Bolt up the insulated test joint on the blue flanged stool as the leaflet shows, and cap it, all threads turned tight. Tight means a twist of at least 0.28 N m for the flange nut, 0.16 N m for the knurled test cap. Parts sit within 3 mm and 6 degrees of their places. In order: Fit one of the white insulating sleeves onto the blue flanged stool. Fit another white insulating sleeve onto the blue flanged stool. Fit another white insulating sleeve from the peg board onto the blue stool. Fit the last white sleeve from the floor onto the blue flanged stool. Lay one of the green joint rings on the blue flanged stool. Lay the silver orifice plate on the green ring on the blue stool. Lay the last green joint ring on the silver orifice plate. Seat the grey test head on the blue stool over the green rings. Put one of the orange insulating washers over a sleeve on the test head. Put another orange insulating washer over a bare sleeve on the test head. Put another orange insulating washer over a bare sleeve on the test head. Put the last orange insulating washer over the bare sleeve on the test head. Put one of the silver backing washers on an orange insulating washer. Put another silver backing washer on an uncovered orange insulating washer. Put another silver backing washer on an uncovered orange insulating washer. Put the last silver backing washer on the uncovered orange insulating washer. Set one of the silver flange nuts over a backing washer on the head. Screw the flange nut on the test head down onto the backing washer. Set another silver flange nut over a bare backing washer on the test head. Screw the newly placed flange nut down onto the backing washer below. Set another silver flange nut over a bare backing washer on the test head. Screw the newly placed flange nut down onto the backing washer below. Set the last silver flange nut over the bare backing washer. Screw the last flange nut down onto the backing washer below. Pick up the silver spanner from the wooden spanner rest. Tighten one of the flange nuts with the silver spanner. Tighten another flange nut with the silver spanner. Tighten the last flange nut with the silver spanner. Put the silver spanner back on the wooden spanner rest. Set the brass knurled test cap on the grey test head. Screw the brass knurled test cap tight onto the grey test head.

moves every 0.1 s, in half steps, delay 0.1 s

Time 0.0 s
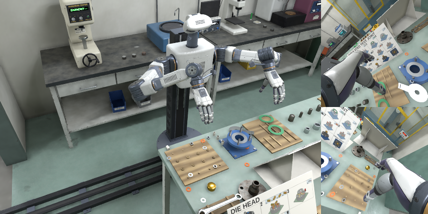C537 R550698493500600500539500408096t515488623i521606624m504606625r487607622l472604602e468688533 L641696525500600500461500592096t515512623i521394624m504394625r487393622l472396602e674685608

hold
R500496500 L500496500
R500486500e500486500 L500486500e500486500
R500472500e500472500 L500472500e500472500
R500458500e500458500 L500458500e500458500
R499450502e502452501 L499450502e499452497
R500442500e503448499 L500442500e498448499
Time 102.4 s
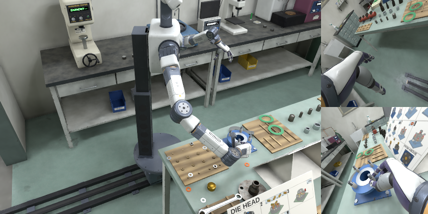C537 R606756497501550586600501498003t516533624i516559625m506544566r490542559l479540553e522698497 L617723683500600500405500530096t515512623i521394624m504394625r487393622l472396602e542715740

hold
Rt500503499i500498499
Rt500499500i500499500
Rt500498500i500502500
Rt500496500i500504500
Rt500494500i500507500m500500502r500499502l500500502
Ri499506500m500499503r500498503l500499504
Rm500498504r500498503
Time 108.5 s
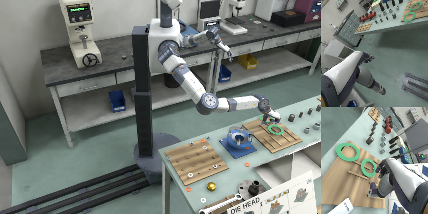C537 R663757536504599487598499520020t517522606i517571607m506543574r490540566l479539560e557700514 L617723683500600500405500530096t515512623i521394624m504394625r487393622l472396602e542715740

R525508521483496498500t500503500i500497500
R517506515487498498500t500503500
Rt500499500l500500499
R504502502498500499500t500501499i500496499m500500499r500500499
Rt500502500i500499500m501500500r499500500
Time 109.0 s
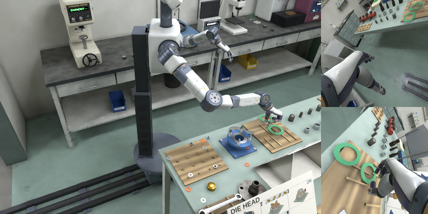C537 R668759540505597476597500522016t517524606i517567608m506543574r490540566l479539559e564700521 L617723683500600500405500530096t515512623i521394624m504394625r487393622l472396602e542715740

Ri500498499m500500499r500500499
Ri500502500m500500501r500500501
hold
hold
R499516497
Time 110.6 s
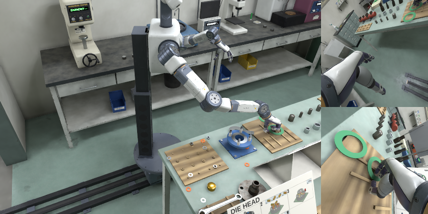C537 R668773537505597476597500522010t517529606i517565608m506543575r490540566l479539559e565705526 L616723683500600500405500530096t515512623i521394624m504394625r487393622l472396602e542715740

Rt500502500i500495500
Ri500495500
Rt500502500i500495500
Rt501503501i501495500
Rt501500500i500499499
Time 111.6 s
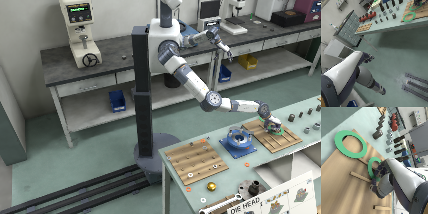C537 R668773537505597476597500522004t518533606i518559608m506543571r490540563l479539556e565705526 L616723683500600500405500530096t515512623i521394624m504394625r487393622l472396602e542715740

Rm500500497r500500497l500500498
Rm500500497r500500497l500500498
hold
R501492503m500500497r500501497l500501498
R499474506
R488448506501500498500t500504498i501493496m500500497l500501498
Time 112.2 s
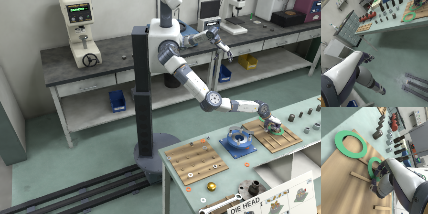C537 R668772537505597476597500523004t517533606i518559609m507544566r490540558l479540552e564704525 L617723683500600500405500530096t515512623i521394624m504394625r487393622l472396602e542715740

R472426498501502498500t500502499i501495497m500501498r499501499l500501499e471476446
R451416486501504498500m500501500r499502500l500500501
R436412476502506496500
R424418468502506496500t500503498i501494497
R420424464502506496500t500504498i501493497
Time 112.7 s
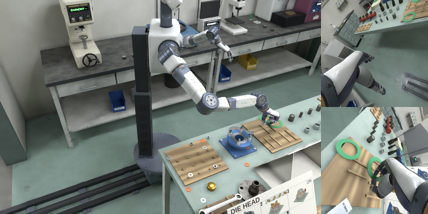C537 R660756536507597477598498520004t517533607i518559608m507545564r490542557l478541552e556700513 L617723683500600500405500530096t515512623i521394624m504394625r487393622l472396602e542715740

R414440461501506498500m500500499r500501499l500501499
R407456458501506498500t500505497i501492496
R399476456501506498500t500506497m500500498
R395488452501508498500r500500499
R390496452501508498500
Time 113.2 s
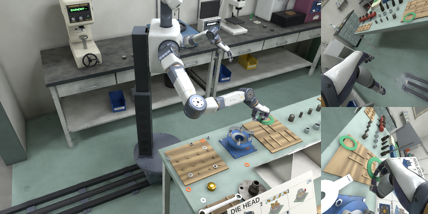C537 R636742525509597476599494515004t517533607i518559609m507545563r490543557l478542552e531688494 L617723683500600500405500530096t515512623i521394624m504394625r487393622l472396602e542715740

R392500453502506496500
R392502453502506496500
R392502453502506496500
R403512458501506498500t500504498i501494497l501500499
R424532468501504498500t500502498i501495497m500500501r500500501l501500500
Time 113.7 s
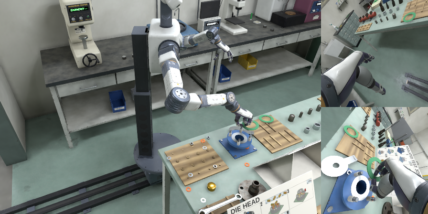C537 R609742514511597476599491509004t517533607i518559609m507545563r490543556l478542551e511665486 L617723683500600500405500530096t515512623i521394624m504394625r487393622l472396602e542715740

R454538480m500500502r500499502l501499501
R480526490500502500500m500500503l500499502
Rr500499502
R500500500
hold
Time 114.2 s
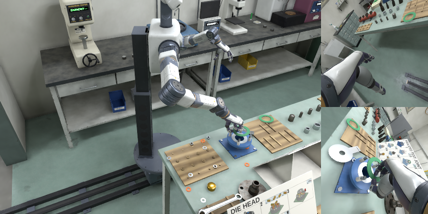C537 R601748510511596476599490507004t517533607i518559609m507544565r490542559l478541553e509661486 L617723683500600500405500530096t515512623i521394624m504394625r487393622l472396602e542715740

hold
hold
hold
hold
R501504498504500506500m500500501l501500501
R503508499507500512500
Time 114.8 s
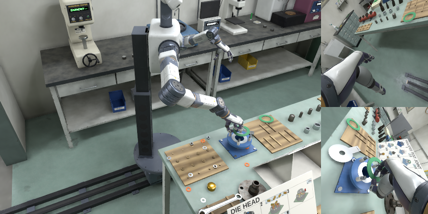C537 R601748510511597476599490507004t517533607i518559609m507545566r490541559l478541553e509661486 L617723683500600500405500530096t515512623i521394624m504394625r487393622l472396602e542715740

R503512499508500515500
R502518501506500512500
R501526498503500508500
R500532500
R500530500
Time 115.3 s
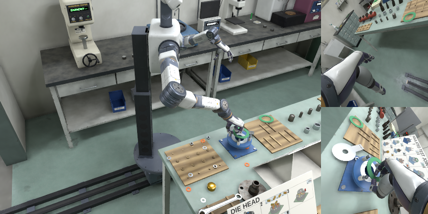C537 R601752510502598481600499507004t517533607i518559609m507544566r490541559l479541554e510664486 L617723683500600500405500530096t515512623i521394624m504394625r487393622l472396602e542715740

R500526500
R500522500
R500522500
R500520500
R500518500
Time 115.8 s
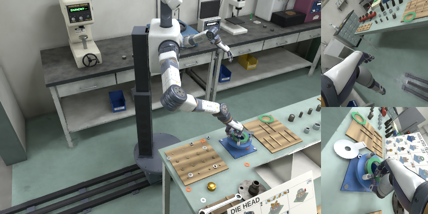C537 R601758510502598481600500507004t517533607i518559609m507544566r490541559l479541554e511669486 L617723683500600500405500530096t515512623i521394624m504394625r487393622l472396602e542715740

R500512500
hold
hold
Rt500501499i501496498
Ri500499500
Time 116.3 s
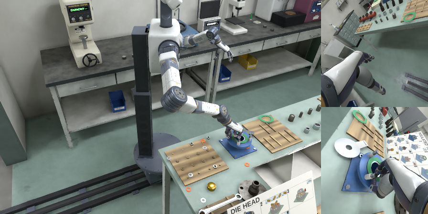C537 R601760510502598481600499507004t517533607i518559609m507544566r490541559l479541554e511671487 L616723683500600500405500530096t515512623i521394624m504394625r487393622l472396602e542715740

Rt500499500i500501500
Rt500496500i499503500
Rt500494500i499506500
Rt500497500i499507499m500499503r500500502l500499502
Rm500499505l500499504
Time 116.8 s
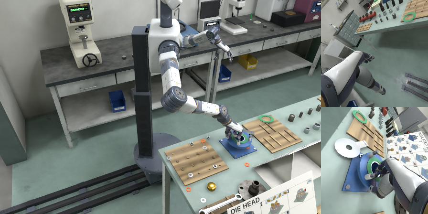C537 R601761510502598481600500507011t517528606i518563609m507544567r490541559l479541554e511671487 L617723683500600500405500530096t515512623i521394624m504394625r487393622l472396602e542715740

Ri500502499m500500505r500500502l500499504
Ri500499500m500500504r500500502l501499503
Ri500499500m500500503r500500502l500500502
R500494500r500500502l500500501
R500468500r500500502l500500501
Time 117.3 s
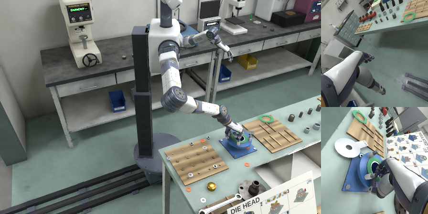C537 R601761510502598481600500507011t517528606i517566608m507543574r490541563l478539559e511671487 L617723683500600500405500530096t515512623i521394624m504394625r487393622l472396602e542715740

R500440500
R503424504500494500500
R506430510502486501500t500499500i500501500r500499501
R512454517503474504500
R516480521505464504500t500498500i500502500r500499501
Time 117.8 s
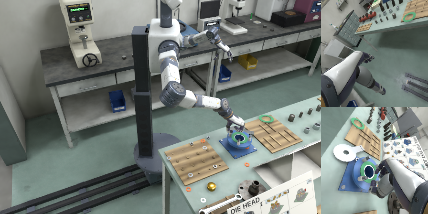C537 R602746512503598482599500513012t517528606i517566608m507544574r490541565l478539560e509662486 L616723683500600500405500530096t515512623i521394624m504394625r487393622l472396602e542715740

R517498524505458504500
R519500525505458504500t500498500i500502500
R518500527503458504500
R518500527503458504500t500498500
R518500527503458504500
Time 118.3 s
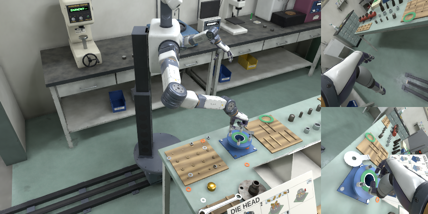C537 R607745518505599486589502545016t517526606i517569608m507544574r490540566l478539560e512667486 L617723683500600500405500530096t515512623i521394624m504394625r487393622l472396602e542715740

R518500527502458505500t499498500i499502500
R518500527502456505500e531536508
R518500527500456504500t500498500e535534510
R518500527500456504500i500501500
R516502527499458506500t500498500i500502500
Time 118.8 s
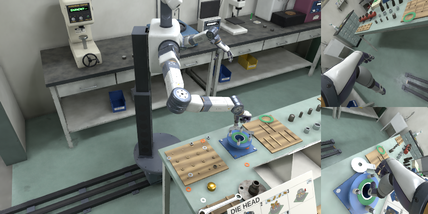C537 R611745524505599489567505574019t517523606i517571608m507544574r490540566l478539560e520676488 L617723683500600500405500530096t515512623i521394624m504394625r487393622l472396602e542715740

R518502527499458506500
R518500527499458506500t500498500
R518500527499458506500i500501500
R518500527499458506500t500498500i500502500
R518500527500460504500i500501500
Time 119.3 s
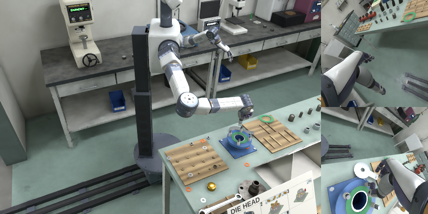C537 R615745531504599490536508593023t517521606i517573608m507544574r490540566l478539560e531686493 L617723683500600500405500530096t515512623i521394624m504394625r487393622l472396602e542715740

R518500527500458504500i499501500
R519502525499458506500t499499500
R517506524499458506500i500501500
R514512518497460505500
R509518513497458505500t500499500
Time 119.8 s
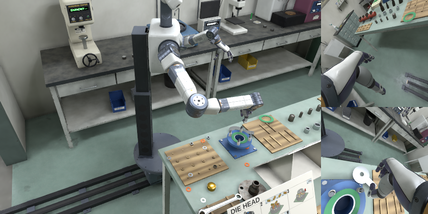C537 R620746537503600491501509600025t516519606i516575608m507544574r490540566l478539560e544691501 L617723683500600500405500530096t515512623i521394624m504394625r487393622l472396602e542715740

R505524509496458505500
R504530506496458503500i500501500
R503532504496458503500
R503532504496458505500t500499500
R501532503494458504500
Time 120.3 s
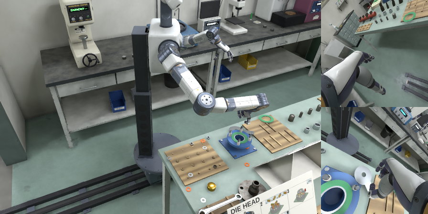C537 R621753539503599490466511593026t516518606i516576608m507544574r490540566l478539560e554694508 L617723683500600500405500530096t515512623i521394624m504394625r487393622l472396602e542715740

R503532504494460504500
R501530503496462503500
R501526503496466503500
R501520503496474503500
R501514503497482501500
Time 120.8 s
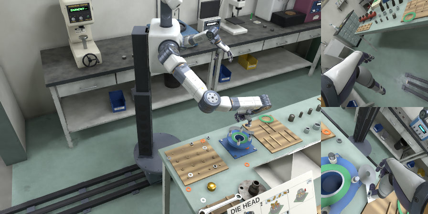C537 R621760539504599487438512577027t516517606i516576608m507544574r490540566l478539560e561696515 L617723683500600500405500530096t515512623i521394624m504394625r487393622l472396602e542715740

Re508494502
hold
R500500500500500500500
hold
hold
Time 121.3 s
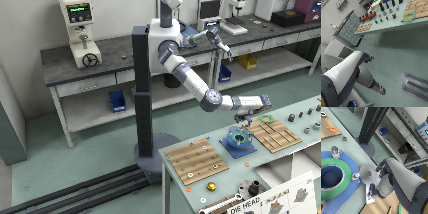C537 R622761540505599487433513573027t516517606i516576608m507544574r490540566l478539560e562695515 L617723683500600500405500530096t515512623i521394624m504394625r487393622l472396602e542715740

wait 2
R499516497
R500534496
R499554493499500497500
R501560494
R501556494499500497500
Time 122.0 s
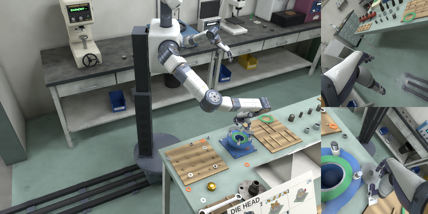C537 R622768539505599487433513573027t516517606i516576608m507544574r490540566l478539560e562698518 L617723683500600500405500530096t515512623i521394624m504394625r487393622l472396602e542715740

R502542496
R502522496
R501508498
hold
Rt500505500i500495500
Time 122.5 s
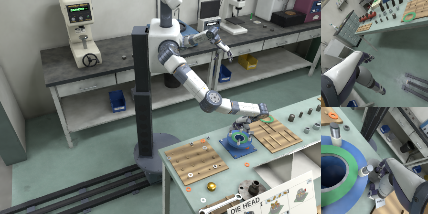C537 R622775538506599487433514573027t516517606i516575607m507544574r490540566l478539560e563700520 L616723683500600500405500530096t515512623i521394624m504394625r487393622l472396602e542715740

hold
Ri500495500
Ri501495500
Rt500502500
Rt500497500i501495500
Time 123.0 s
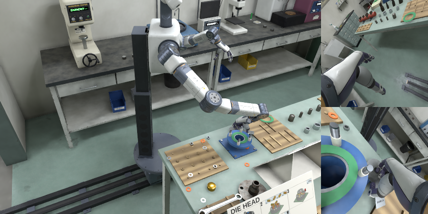C537 R622775538506599487433514573020t517522607i517570607m507544574r490540566l478539560e563700520 L616723683500600500405500530096t515512623i521394624m504394625r487393622l472396602e542715740

Ri501495500
Rt500500499i499500500
Rt500506499i500497499m500500499r500500499l501500499
Rm500500498r500500498l501500498
Rm500500498
Ri501496499m500500498r500501498
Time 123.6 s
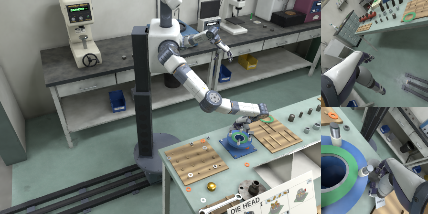C537 R622775538506599487433514573018t516523606i517568607m507544572r490540564l479539558e563700520 L616723683500600500405500530096t515512623i521394624m504394625r487393622l472396602e542715740

Rl500500499
hold
R500492500t500503499
R496472503
R497446507500502500500
R496426509501504498500
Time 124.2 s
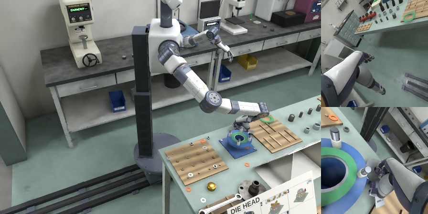C537 R621771538506599487434514574017t517524606i518568608m507544571r490541563l479539557e561699517 L617723683500600500405500530096t515512623i521394624m504394625r487393622l472396602e542715740

R496428509501514498500
R496446505500526500500
R499468502502536501500
R501480498503540499500e478492476
R501484498503542499500e475492474
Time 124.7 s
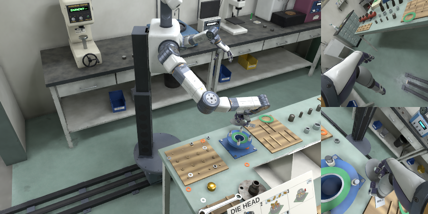C537 R621759540504599486452514586017t517524606i518568608m507544571r490541563l479539557e557695511 L617723683500600500405500530096t515512623i521394624m504394625r487393622l472396602e542715740

R499482497501542498500
R498482499501542498500
R500482500504542497500
R500484500504542497500
R499484497501542498500
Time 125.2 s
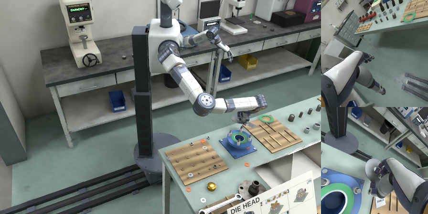C537 R621755539501599487482513597017t517524607i518568608m507544571r490541563l479539557e551694506 L617723683500600500405500530096t515512623i521394624m504394625r487393622l472396602e542715740

R499484497501544498500
R499484497501544498500
R501484498504542497500
R500482500504542497500
R499482497501542498500
